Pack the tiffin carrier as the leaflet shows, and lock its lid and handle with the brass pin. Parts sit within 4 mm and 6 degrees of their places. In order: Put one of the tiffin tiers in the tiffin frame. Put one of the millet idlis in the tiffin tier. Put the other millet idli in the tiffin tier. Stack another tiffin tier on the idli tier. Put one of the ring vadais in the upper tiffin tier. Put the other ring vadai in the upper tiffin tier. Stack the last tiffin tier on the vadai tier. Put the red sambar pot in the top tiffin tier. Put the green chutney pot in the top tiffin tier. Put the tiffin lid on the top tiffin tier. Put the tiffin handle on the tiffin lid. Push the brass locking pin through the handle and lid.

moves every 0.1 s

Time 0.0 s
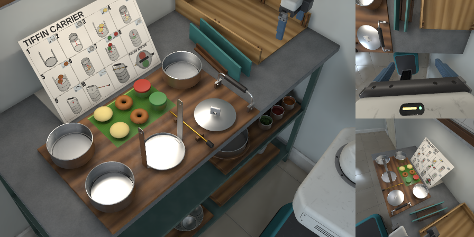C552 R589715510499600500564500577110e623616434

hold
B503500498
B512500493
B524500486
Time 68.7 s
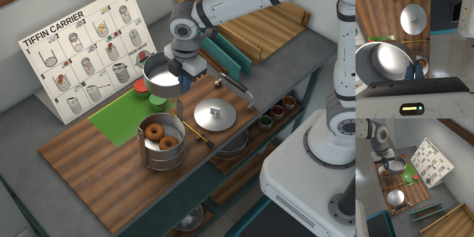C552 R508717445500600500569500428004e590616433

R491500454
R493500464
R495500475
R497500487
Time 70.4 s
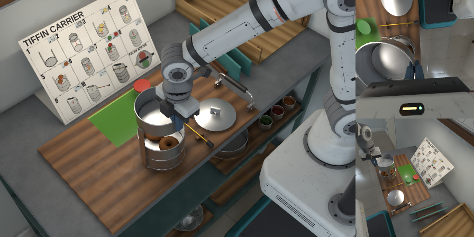C552 R504727422500600499569499428004e583618426

R500534500
R500531500
R500524500
R500515500
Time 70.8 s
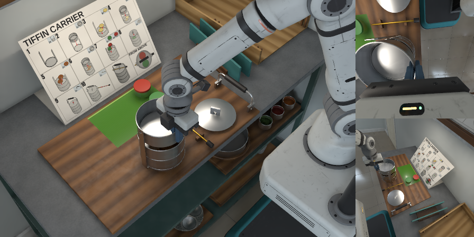C552 R504739422500600499569499428004e576621426

R500510500
R500507500
R500506500
hold
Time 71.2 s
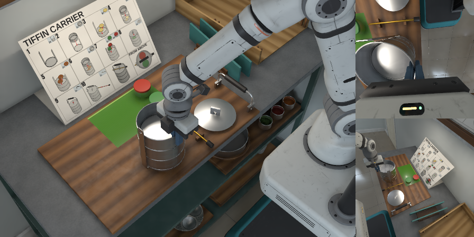C552 R504742422500600499569500428004e574622426

R501501501
hold
hold
hold
R500500500500500500514
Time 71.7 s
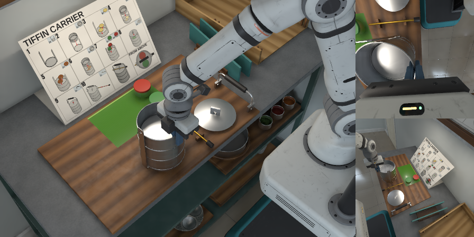C552 R504742422500600499569500428004e573622426

hold
hold
hold
R500494500
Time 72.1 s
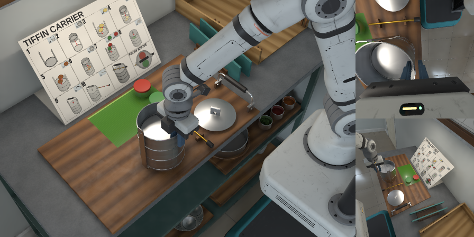C552 R504742422500600499569500428018e573622426

R500484500
R500472500500499500500
R499461501500498500500
R497458507500494500540
